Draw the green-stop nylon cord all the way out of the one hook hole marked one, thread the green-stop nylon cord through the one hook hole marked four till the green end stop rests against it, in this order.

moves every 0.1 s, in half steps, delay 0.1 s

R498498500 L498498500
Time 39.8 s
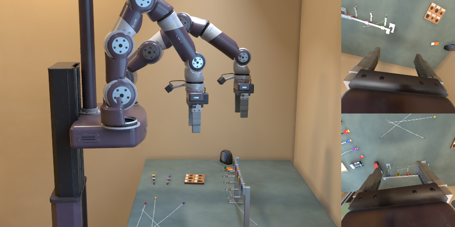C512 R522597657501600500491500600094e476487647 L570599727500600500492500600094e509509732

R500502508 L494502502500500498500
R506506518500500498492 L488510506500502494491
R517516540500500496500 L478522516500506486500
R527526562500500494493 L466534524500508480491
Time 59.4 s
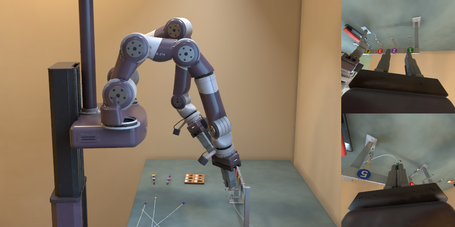C512 R553649653520596517437499577006e512530644 L542628700556579476541499591040e506514715

R496504500
hold
R498498500
hold
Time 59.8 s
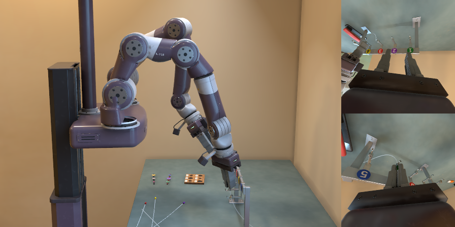C512 R553649653521596517437500577006e512530644 L542628700556579476541499591040e506514715

hold
hold
hold
hold
R498498502500500498514
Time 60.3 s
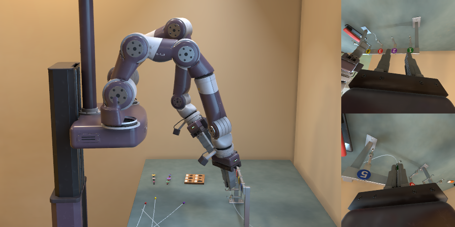C512 R553649653520596517437499577006e512530644 L542628700556579476541499591040e506514715

hold
hold
hold
R496496500
R494486498
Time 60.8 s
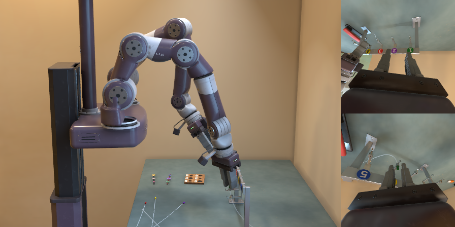C512 R553649653521596517437500577020e511530644 L542628700556579476541499591040e506514715

R490470494500500500506
R486450490
R478436482500500500513
R464426473
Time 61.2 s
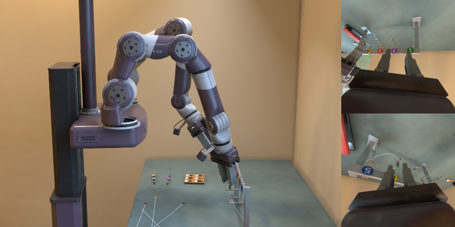C512 R551639651521596517437500577033e507521642 L542628700556580476541499591040e506514715

R456424467500500502505
R453428465
R458438467
R470456476
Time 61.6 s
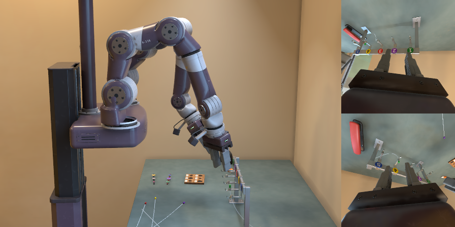C512 R543626645521596518437500577038e496508638 L542628700556579476541499591040e506514715

R482474486
R490490496
hold
hold
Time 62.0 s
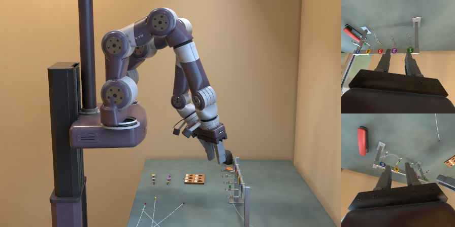C512 R540621642521596518437499577038e494505638 L542628700556580476541499591040e506514715

hold
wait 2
R498498500
R498498498
hold
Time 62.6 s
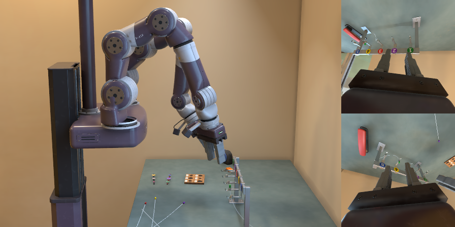C512 R540621642520596518437499577038e494505637 L542628700556580476541499591040e506514715

hold
hold
hold
hold
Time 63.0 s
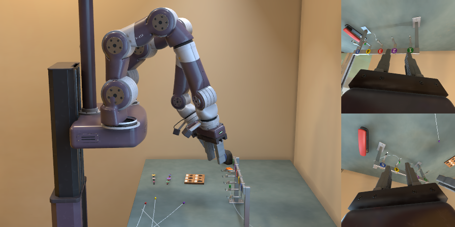C512 R540621642520596518437499577038e494505637 L542628700556580476541499591040e506514715

hold
hold
hold
hold
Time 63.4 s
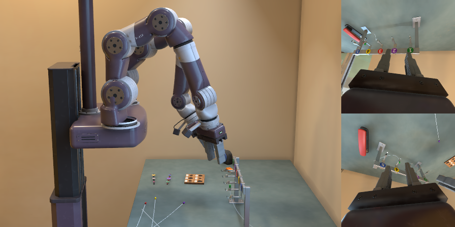C512 R540621642520596518437499577038e494505637 L542628700556580476541499591040e506514715

done
